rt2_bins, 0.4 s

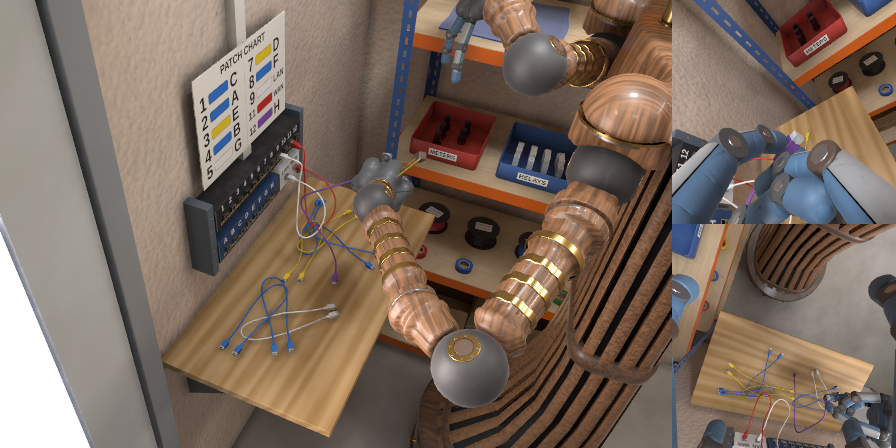R 355 -165 592, -19 15 -97, 43 90 5, 195, tips 0 -110 179, 109 0 179, 0 109 179, -109 0 179. L 503 67 380, 12 -90 -41, -99 -16 6, 0, tips 0 -21 145, 9 0 178, 0 24 105, -19 1 182. Base. Camera 266 1226 1254, 22 -72 -66, -94 -34 5

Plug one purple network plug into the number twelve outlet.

0 128 128 128 128 128 128 0 128 128 128 128 128 128 128 128 128 128 128 128 145 136 78 128 128 128 255 128 128 128 128 128 128 128 128 128 128 128 128 128 128 128
